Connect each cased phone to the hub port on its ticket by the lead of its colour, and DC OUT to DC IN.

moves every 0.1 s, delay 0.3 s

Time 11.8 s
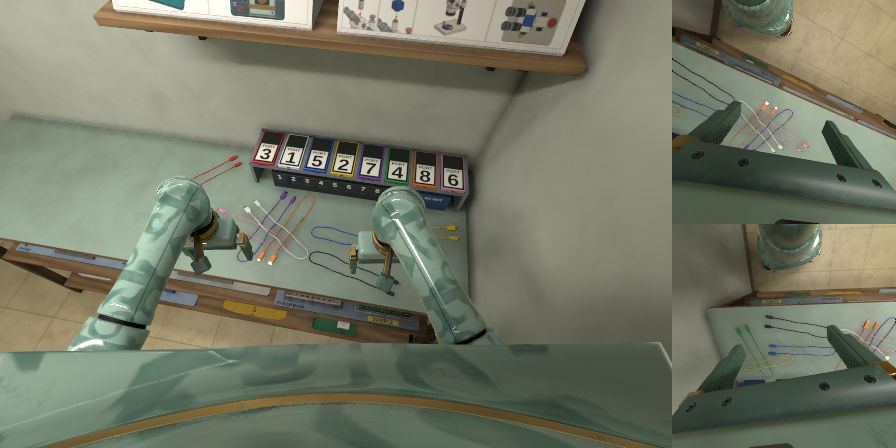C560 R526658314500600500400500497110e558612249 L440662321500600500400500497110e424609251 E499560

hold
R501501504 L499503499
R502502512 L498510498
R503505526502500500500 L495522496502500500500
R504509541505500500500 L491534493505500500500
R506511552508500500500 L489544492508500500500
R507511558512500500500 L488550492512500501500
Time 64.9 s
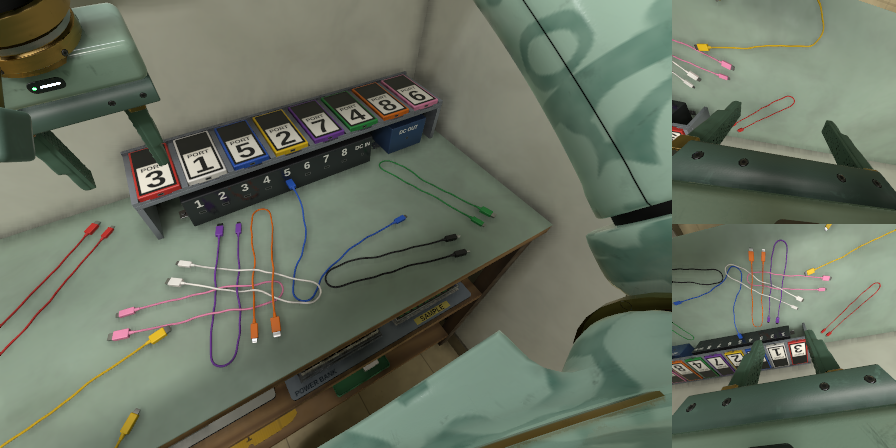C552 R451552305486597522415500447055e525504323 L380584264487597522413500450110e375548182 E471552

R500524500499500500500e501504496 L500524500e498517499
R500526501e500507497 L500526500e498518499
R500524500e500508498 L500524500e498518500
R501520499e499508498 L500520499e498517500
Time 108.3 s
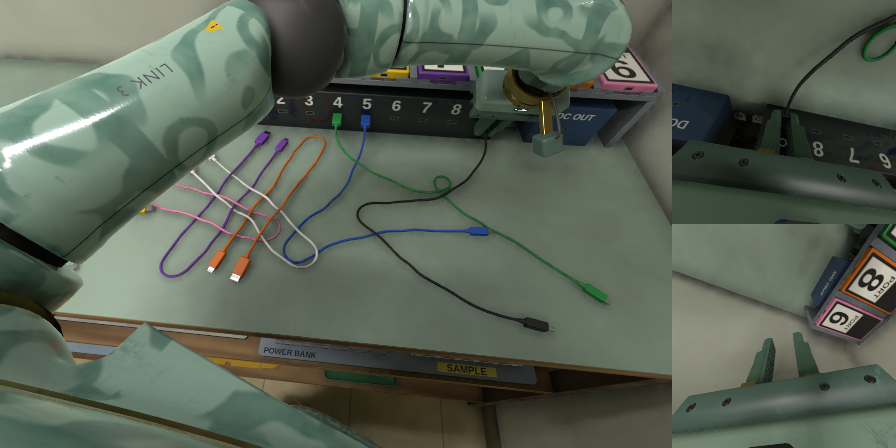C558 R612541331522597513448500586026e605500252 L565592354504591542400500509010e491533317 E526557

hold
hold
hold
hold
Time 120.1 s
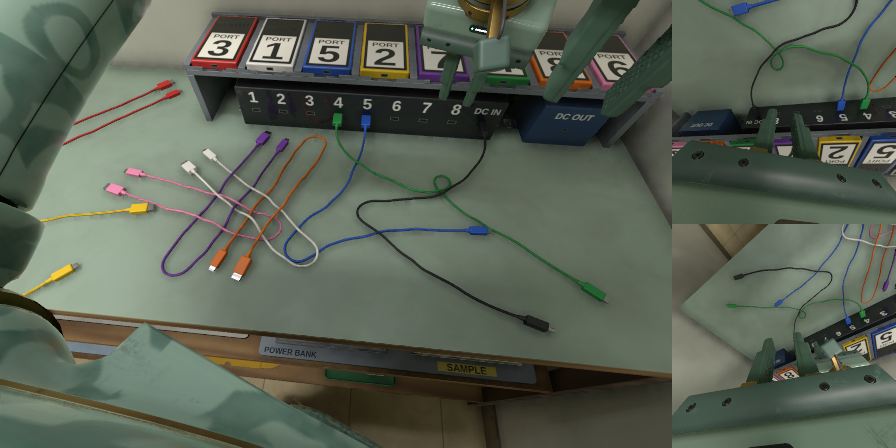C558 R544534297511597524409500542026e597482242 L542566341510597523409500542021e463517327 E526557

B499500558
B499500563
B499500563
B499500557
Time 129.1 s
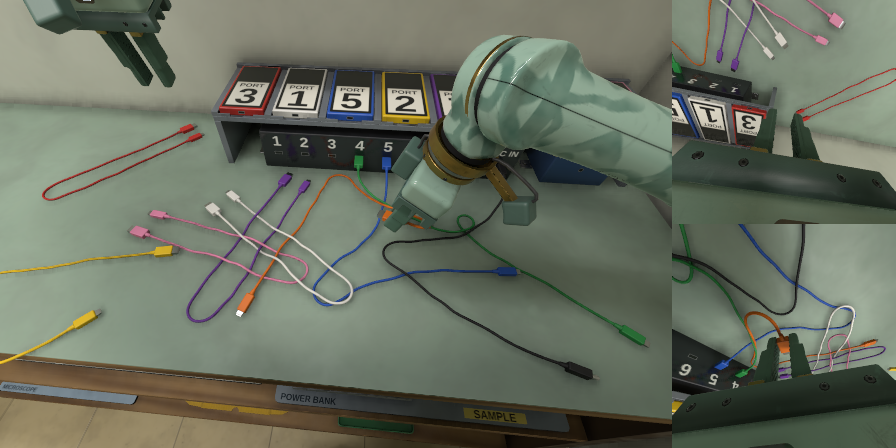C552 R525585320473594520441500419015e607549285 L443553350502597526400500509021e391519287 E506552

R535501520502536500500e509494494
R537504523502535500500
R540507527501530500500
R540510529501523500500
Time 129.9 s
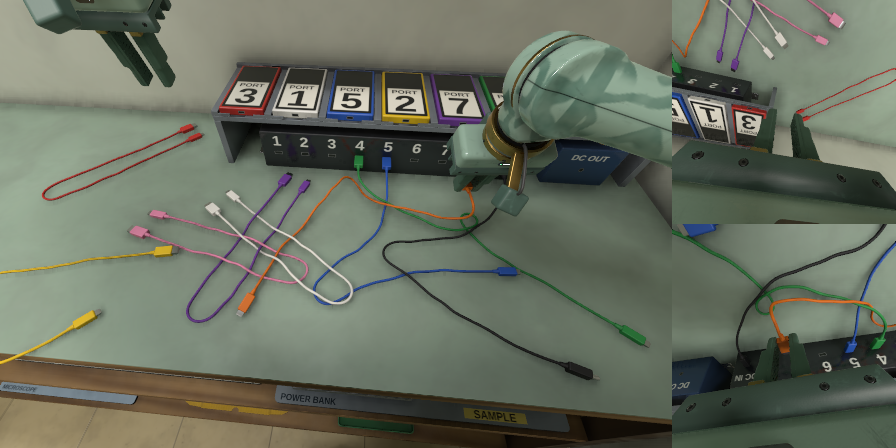C552 R556590341501593536400500504015e614546280 L443553350502597526400500509021e391519287 E506552

hold
hold
hold
hold
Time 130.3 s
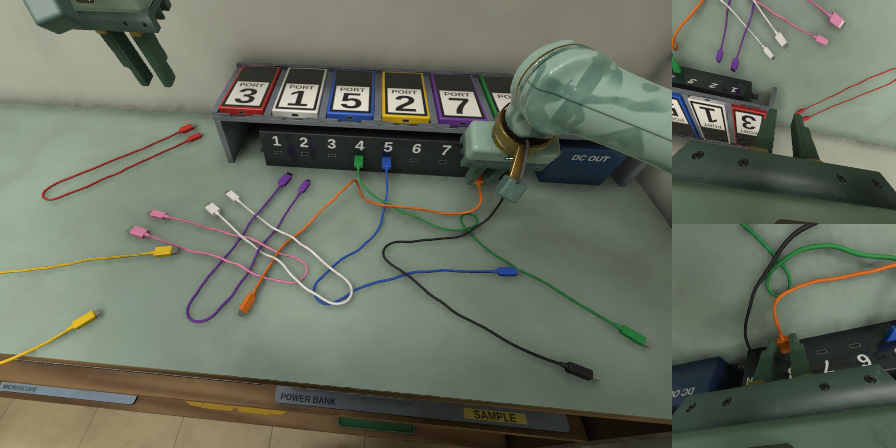C552 R560594348503593536400500507015e613549280 L443553350502597526400500509021e391519287 E506552

hold
hold
hold
hold
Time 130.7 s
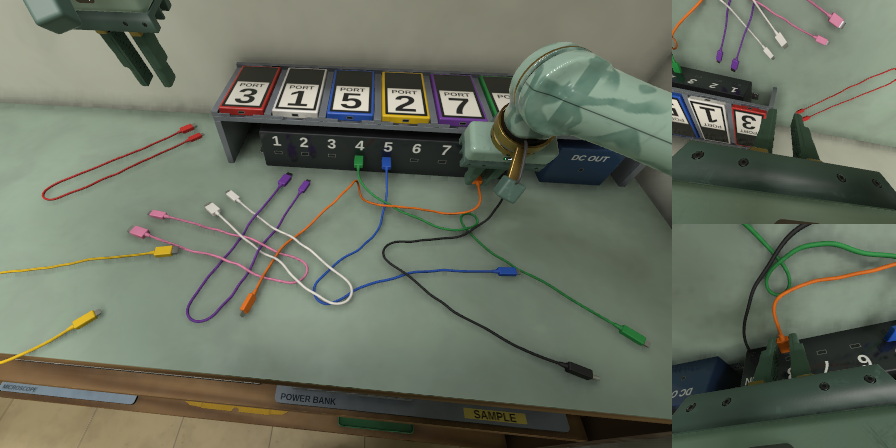C552 R560594348502593536400500507015e613549280 L443553350502597526400500509021e391519287 E506552

hold
hold
hold
hold
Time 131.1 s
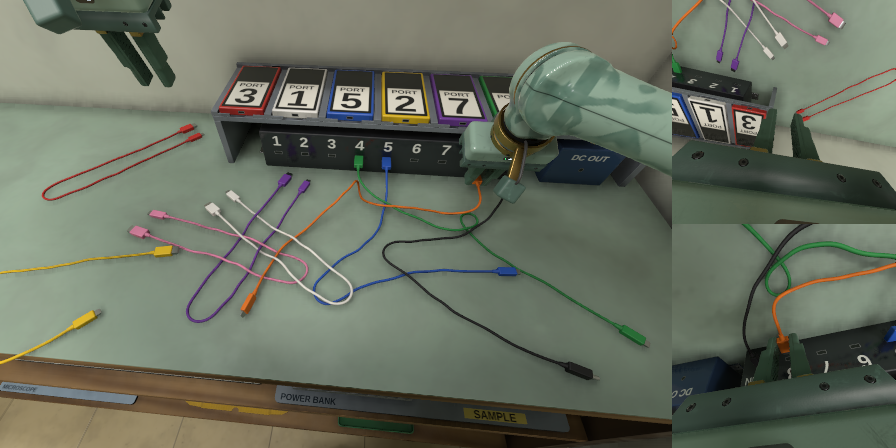C552 R560594348502593536400500507015e613549280 L443553350502597526400500509021e391519287 E506552

R500500503501500500500
R501501506
R501502508502500500500
R500501509
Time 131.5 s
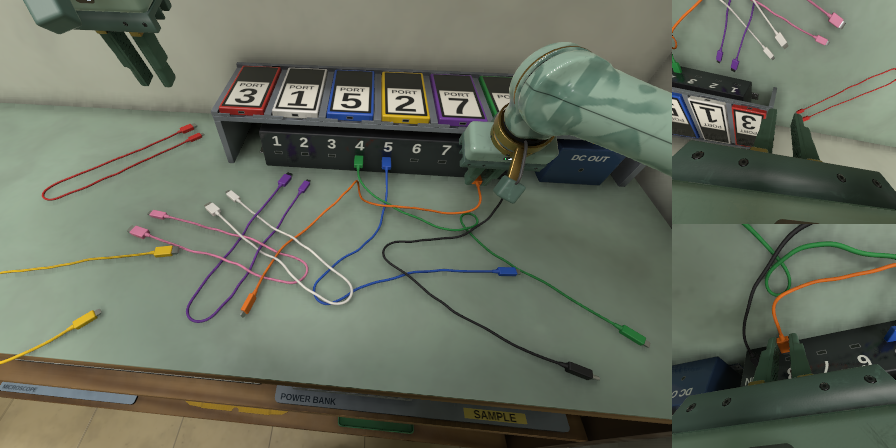C552 R560594348502593536400500507015e613549280 L443553350502597526400500509021e391519287 E506552

R500500510
R501500510502500499500
R501500509
R501499509503500500500
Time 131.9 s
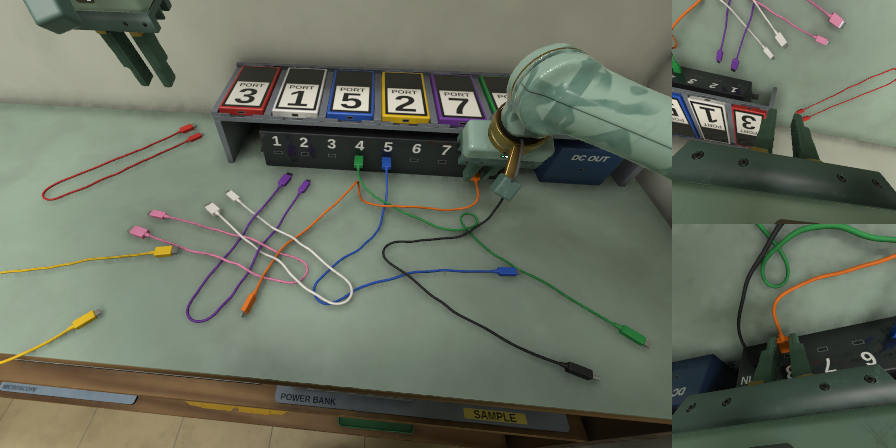C552 R560595352502592538400500507015e611550281 L443553350502597526400500509021e391519287 E506552

R501499511504500500500
R501499511505500500500
R501499508503500500500
R501498507500500500500
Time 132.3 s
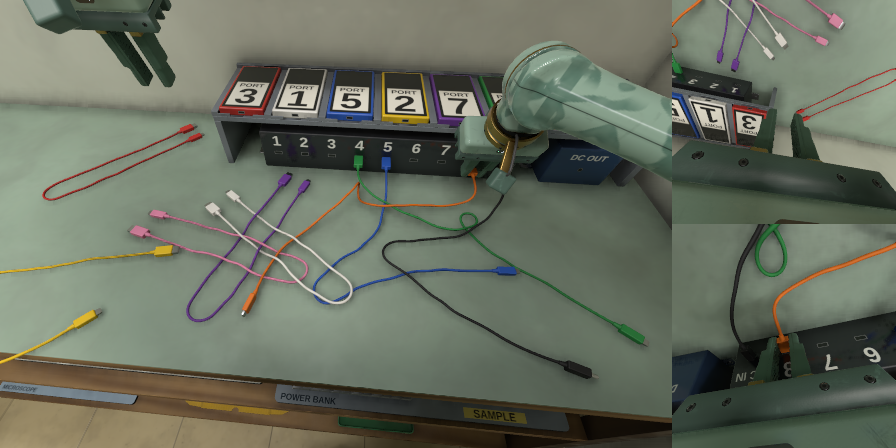C552 R560595356503592540400500506015e610551283 L443553350502597526400500509021e391519288 E506552

R501498504499500500500
R501498501499500500500
R500498500499500500500
hold
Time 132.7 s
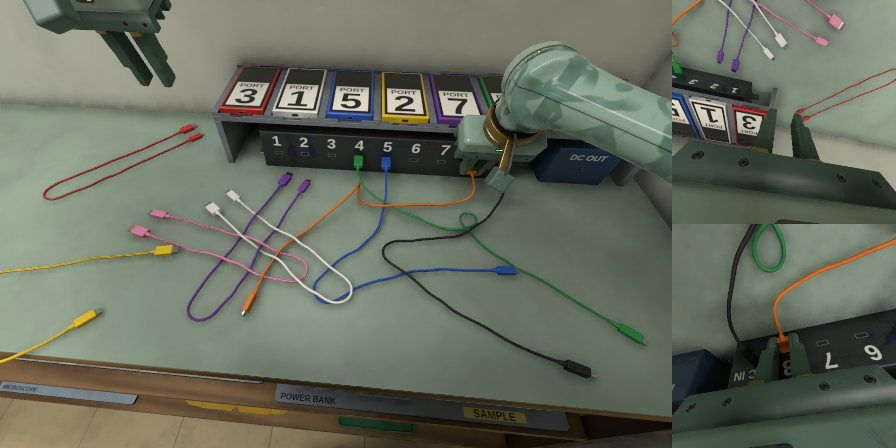C552 R560595356503592538400500507015e610550283 L443553350502597526400500509021e391519288 E506552

hold
R500499503503500500500
R500499505506500500500
R501500507507500500500
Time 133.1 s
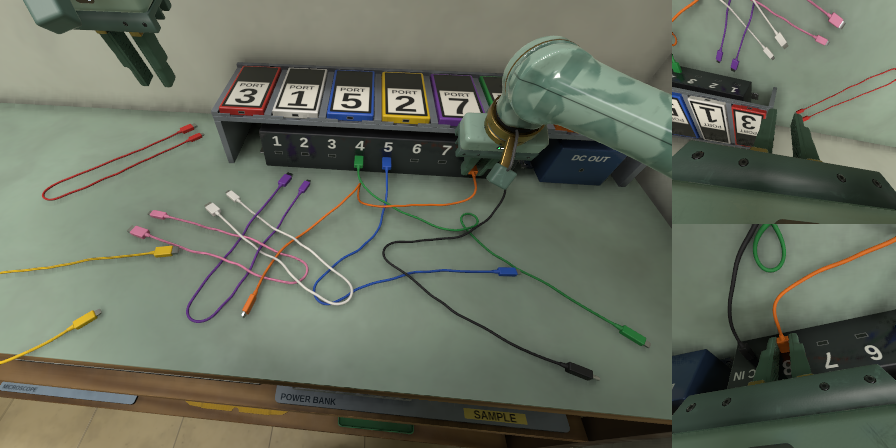C552 R561595355503593537400500507015e609550283 L443553350502597526400500509021e391519287 E506552

R501499509507500499500
R501499509506500499500
R501499509504500500500
R502499509500500500500
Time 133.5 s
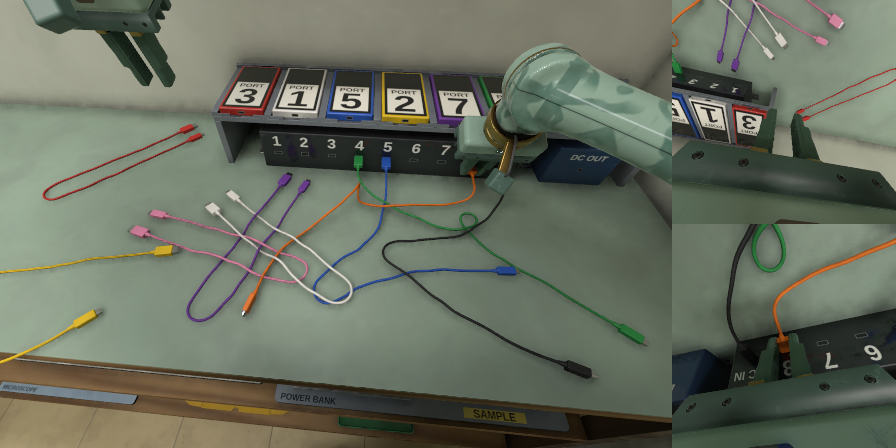C552 R560595356503591542400500507015e611551282 L443553350502597526400500509021e391519288 E506552

R502498509496500500500
R501498509495500500500
R501498509497500501500
R501499510502500500500
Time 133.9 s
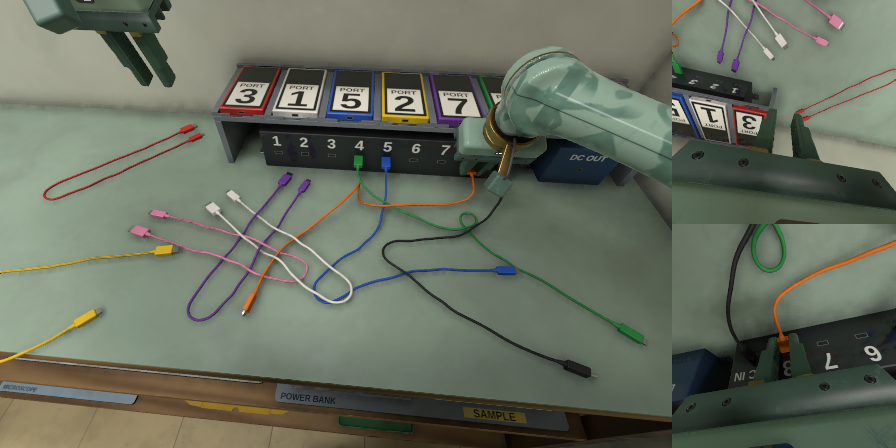C552 R561595356503592540400500507015e609550284 L443553350502597526400500509021e391519288 E506552

R501500509507500500500
R501499505505500500500
R501499501501500500500
hold
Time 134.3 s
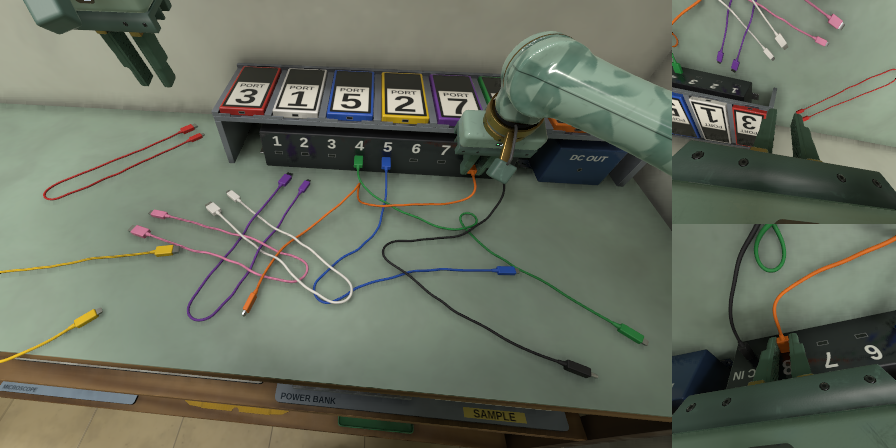C552 R560595356503593536400500506015e609550284 L443553350502597526400500509021e391519288 E506552

R500499501
hold
hold
R500499500
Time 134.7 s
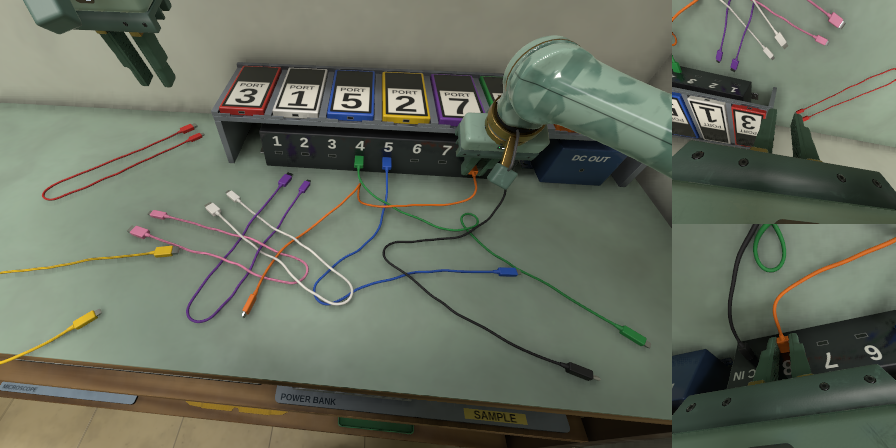C552 R561595355503593537400500506015e610550283 L443553350502597526400500509021e391519287 E506552

R500499499
hold
hold
hold
R500499498
R500499498500500500511
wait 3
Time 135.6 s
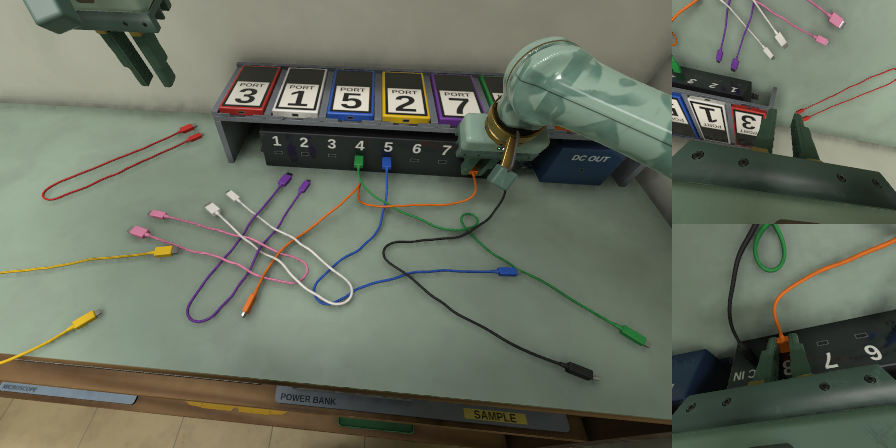C552 R561595355502593538400500506015e610550282 L443553350502597526400500509021e391519287 E506552

R499496498 L499502497
R499491495 L499505492
R496483489 L498511484
R492474482499501500500 L497519473
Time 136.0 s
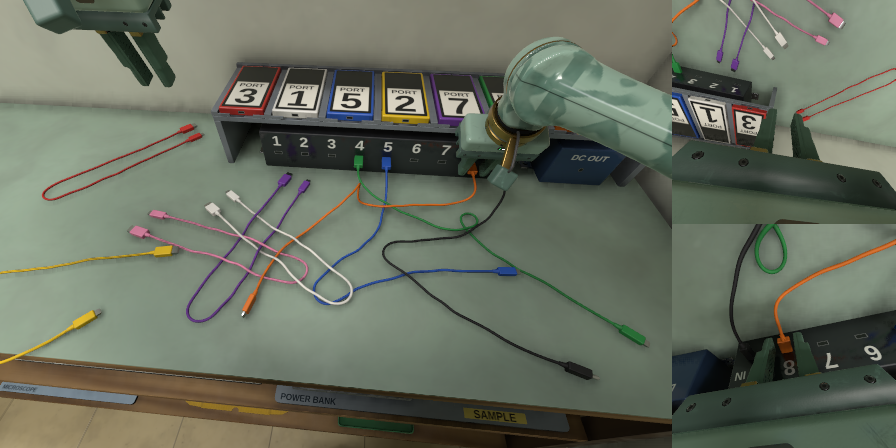C552 R561595355502593537400500506026e610550282 L443553350502597526400500509021e391519287 E506552

R487469475498500500500 L497524467
R482467469497500500500 L497525465
R478469464495500501500 L497520471
R475472461494500501500 L498513481
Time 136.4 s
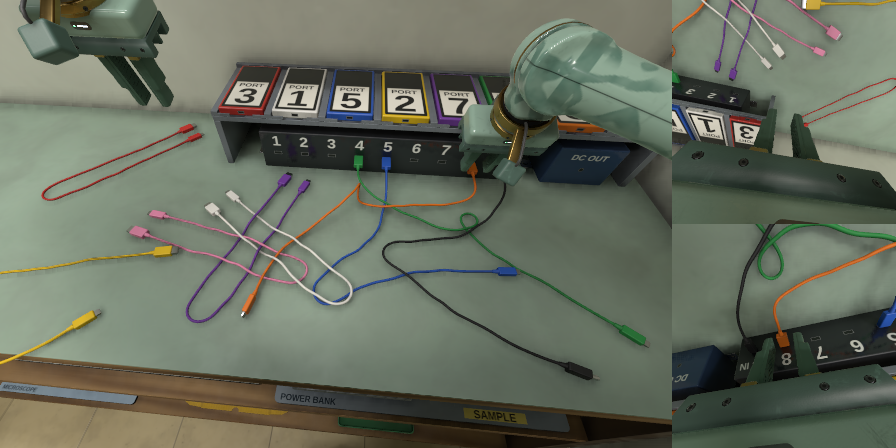C552 R557584347502593537400500506026e612543282 L442561339502597526400500509021e385523282 E506552

R475477462494500500500 L499507490
R476482466495500500500
R480487473496500500500 L500500499
R487492482
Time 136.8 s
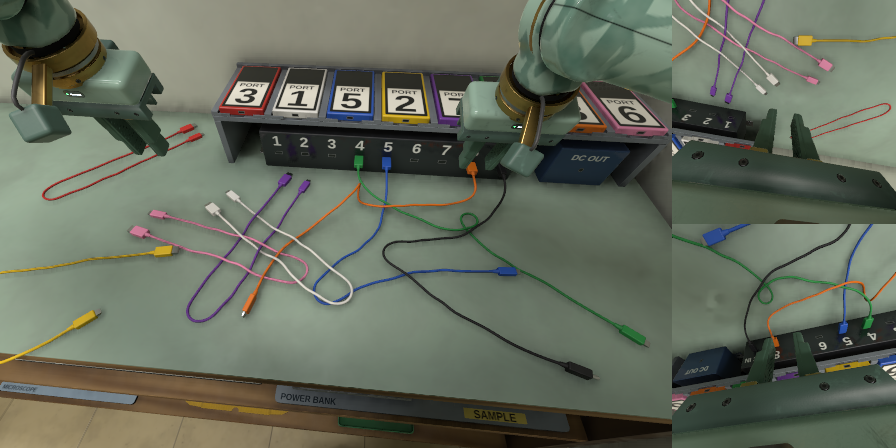C552 R549573333502595531400500507026e611531283 L441568331502597526400500509021e380526277 E506552

R493496491
R497499496
hold
hold
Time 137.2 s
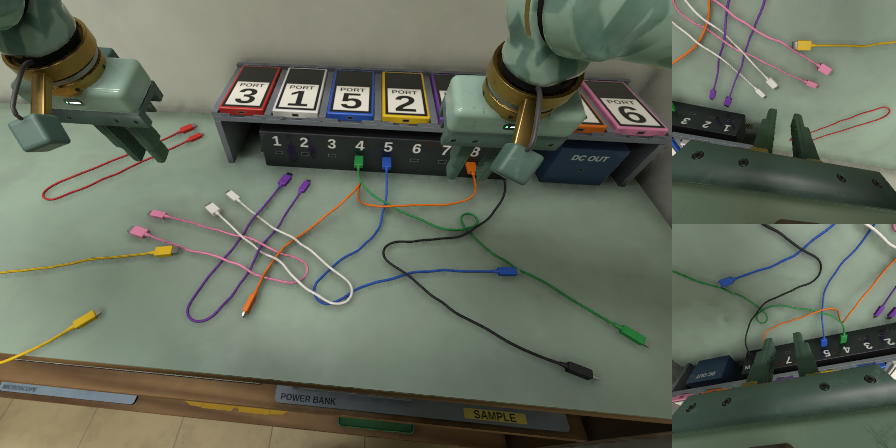C552 R542568323502596527400500507026e608525284 L441568330502597526400500509021e380526277 E506552

hold
R500496499e500493498 L500496499
R500489499e500482495 L500490499501500500500e500494498
R500483498e499474492 L500484498e501489497
R499479498e498470490 L500479498e502483496
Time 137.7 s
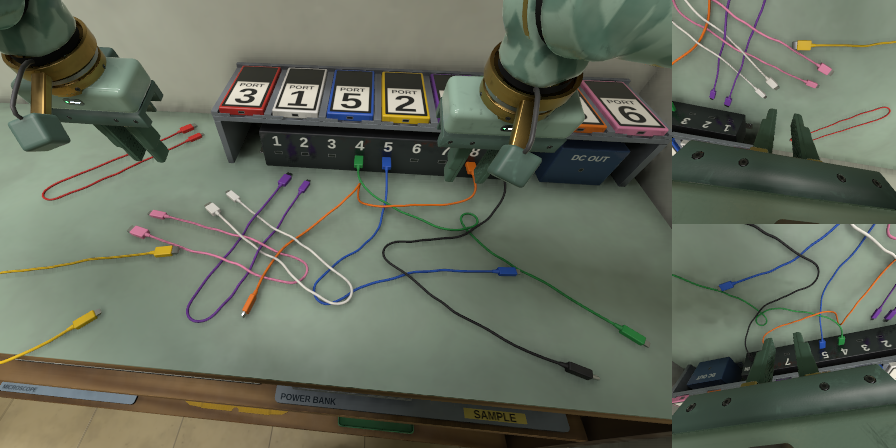C552 R541568322502596526400500507026e608524284 L441568330502597525400500509021e380526277 E506552

R499475499e497467490 L500475498e503477496
R500473499e497466490 L499472499e503476496
R501475500e498471491 L500475500e503478496
R500479499e498475492 L500479500e502479496
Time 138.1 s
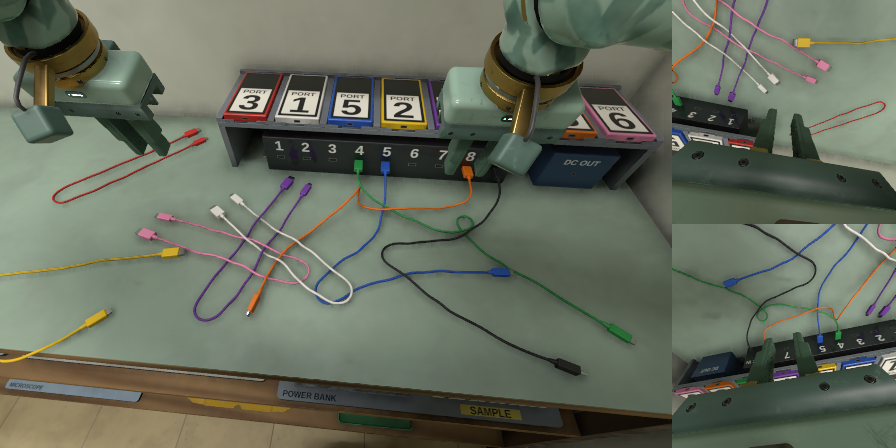C552 R541567326502596527400500506026e607518284 L442567334502596526400500509021e381525279 E506552

R500480499e498476493 L500480499e502479496
R500482499e498480494 L500482499e502482496
R500480500e498478494 L500480500e502481497
R500482500e498479494 L500482500e501482496
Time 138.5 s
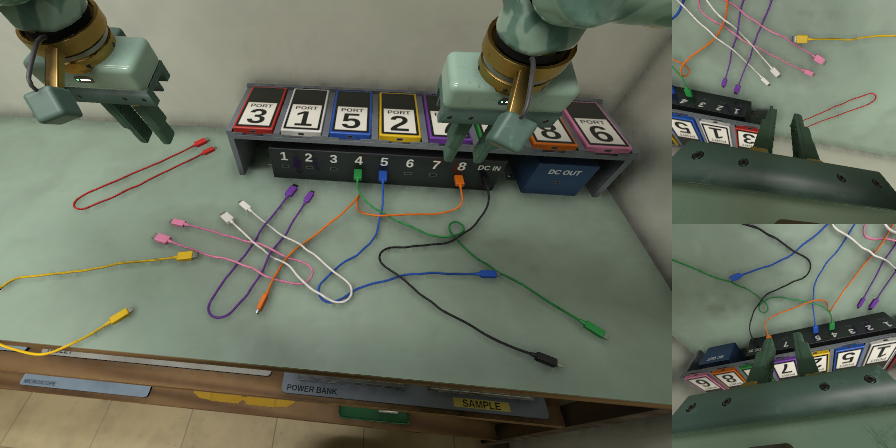C552 R542566330502596527400500507026e606516285 L442566338502596526400500509021e383526282 E506552

R500482499e498480494 L500482499e502481496
R500479500e498477494 L500479499e502479497
R500481500e498479495 L500481500e502481497
R500480499e498479495 L500481500e502481497
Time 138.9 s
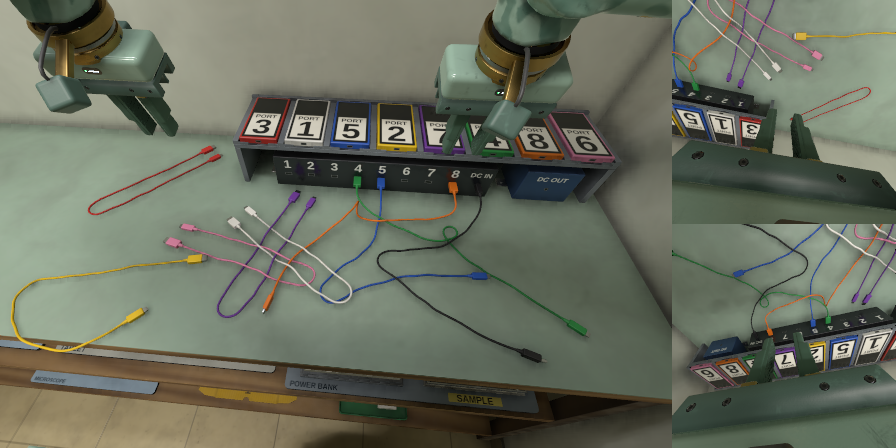C552 R542567334502596526400500507026e605514285 L442566342502597526400500509021e384525284 E506552

R500479500e498476494 L500479500e502479497
R500480500e498477495 L500480499e502480497
R500480500e498478495 L500480499e502479498
R500482500e498479496 L500481500e502481498
